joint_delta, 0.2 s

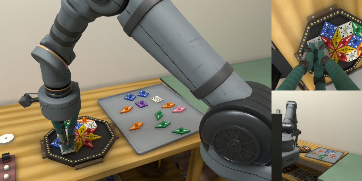R joints -38 4 45 96 -20 37 103, 561 321 45, 15 -1 -99, 93 35 14, 11. Torso joints 762. Base. Camera -10 365 535, 79 -37 -49, -41 -91 3

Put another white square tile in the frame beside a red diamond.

R495502512500491491515497
